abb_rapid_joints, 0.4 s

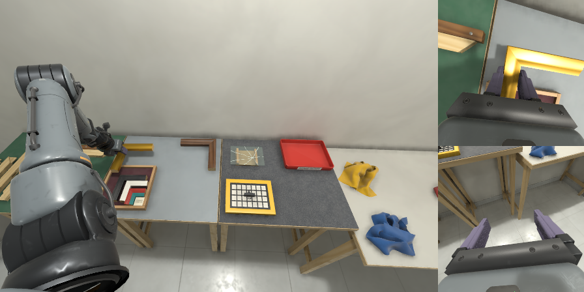R joints 0 66 -60 112 15 -5 -146, 382 -227 40, 68 52 -52, 67 -73 14, 94. L joints 5 105 -104 80 20 4 -24, 29 835 91, 17 36 -92, 89 -45 -1, 33. Torso joints 543. Base. Head 63 49. Camera 196 70 823, 30 59 -75, 89 -45 0
T_ROB_R: MoveAbsJ [-0.5,66.3,-60.2,111.6,14.8,-5.2,-146.2], vmax, fine, tool0;
T_ROB_R: g_MoveTo 94.0;
T_ROB_L: MoveAbsJ [4.6,104.8,-104.3,79.5,20.0,3.6,-23.7], vmax, fine, tool0;
T_ROB_L: g_MoveTo 33.1;
Set_torso [542.5];
Set_base [0.0,0.0,0.0];
Set_head [62.9,48.7];

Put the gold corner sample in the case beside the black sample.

T_ROB_R: MoveAbsJ [-0.5,66.2,-60.2,111.6,14.8,-5.2,-146.3], vmax, fine, tool0;
T_ROB_L: MoveAbsJ [1.6,106.3,-113.7,93.8,32.5,-7.7,-28.3], vmax, fine, tool0;
T_ROB_L: g_MoveTo 0.7;
